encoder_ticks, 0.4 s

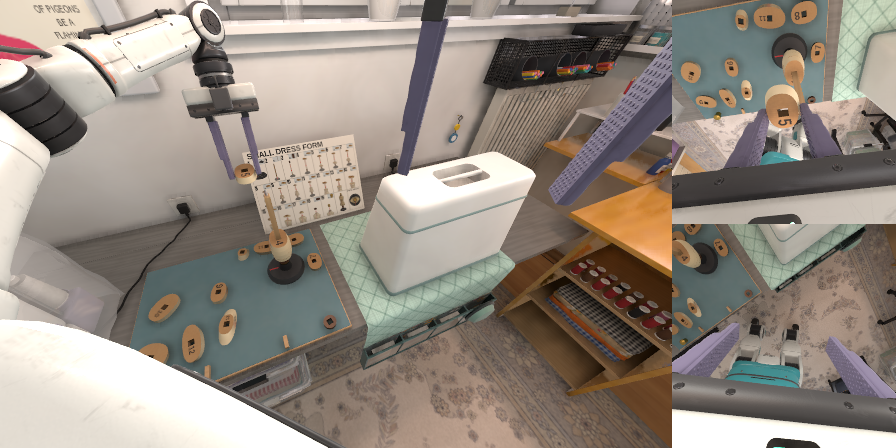R joints 140 15 -101 84 -42 99 -112, 370 -35 516, 0 0 -100, 0 -100 0, 128. L joints 107 46 -99 52 114 -114 52, 494 381 359, -28 -25 -93, 66 -75 0, 47. Torso joints 390. Base. Camera 146 29 632, 67 25 -70, 35 -94 0
3644,2221,899,3008,1567,3169,773,128,3260,2577,926,2639,3349,752,2639,47,390,0,0,2048

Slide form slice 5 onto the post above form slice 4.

3644,2222,898,3010,1566,3168,773,128,3263,2584,924,2693,3362,768,2684,42,390,0,0,2048
